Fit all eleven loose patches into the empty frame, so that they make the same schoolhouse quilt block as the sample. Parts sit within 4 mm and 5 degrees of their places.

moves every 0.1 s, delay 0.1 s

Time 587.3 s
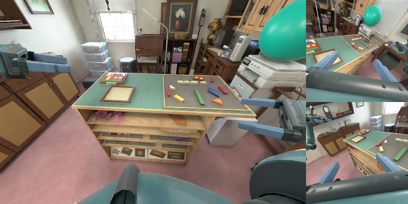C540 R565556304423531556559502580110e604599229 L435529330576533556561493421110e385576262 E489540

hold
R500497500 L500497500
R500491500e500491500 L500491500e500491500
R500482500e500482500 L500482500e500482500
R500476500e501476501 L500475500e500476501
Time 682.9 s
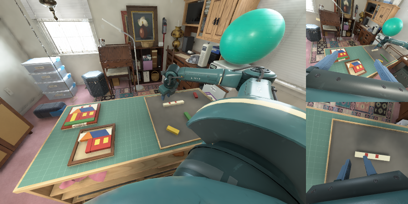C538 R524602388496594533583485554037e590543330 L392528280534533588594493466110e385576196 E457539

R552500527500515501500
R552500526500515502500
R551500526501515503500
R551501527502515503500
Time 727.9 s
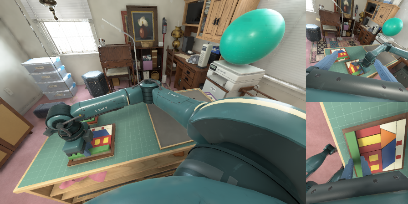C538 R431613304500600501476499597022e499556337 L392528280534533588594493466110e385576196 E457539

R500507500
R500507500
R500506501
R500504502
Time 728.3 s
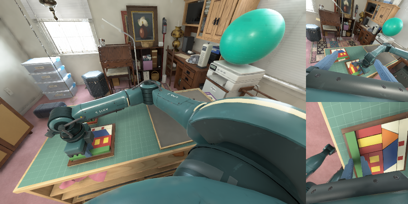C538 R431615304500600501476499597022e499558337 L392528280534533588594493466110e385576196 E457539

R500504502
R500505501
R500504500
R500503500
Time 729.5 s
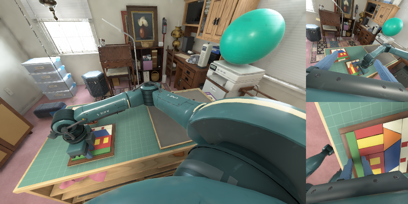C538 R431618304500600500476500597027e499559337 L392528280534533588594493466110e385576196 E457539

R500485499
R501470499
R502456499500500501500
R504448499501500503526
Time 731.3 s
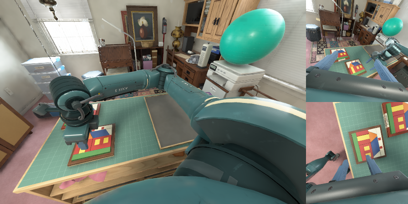C538 R441585301474596508478486596053e512545345 L392528280534533588594493466110e385576196 E457539

hold
hold
hold
hold
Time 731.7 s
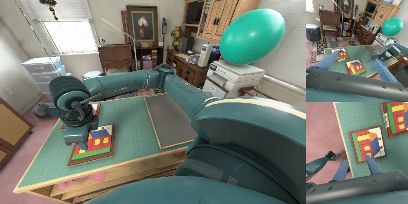C538 R440585301474596508478486596053e512545345 L392528280534533588594493466110e385576196 E457539

hold
hold
hold
hold
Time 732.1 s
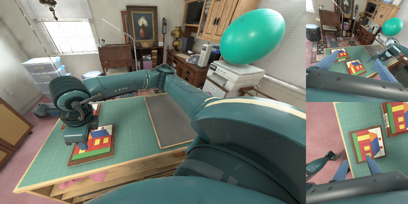C538 R440585301474596508478486596053e512545345 L392528280534533588594493466110e385576196 E457539

done
